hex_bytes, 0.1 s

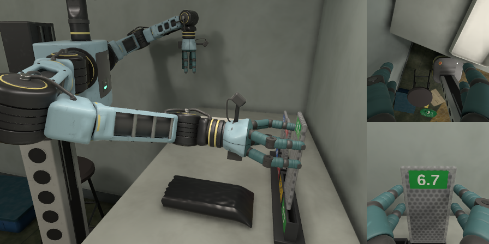R 213 209 453, 96 3 -29, -29 -1 -96, 81, tips 19 -48 131, 19 50 131, -19 49 131, -19 -49 131. L 24 167 1214, 0 100 0, 9 0 -100, 112, tips 19 66 131, 19 -66 131, -19 -66 131, -19 66 131. Base. Camera 412, 0 34 94, 100 0 0

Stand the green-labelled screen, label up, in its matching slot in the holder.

7E27FC81580080D803677800800800800800800800800800800800800800800800800800800000800800800800800800800800800800800800800800800
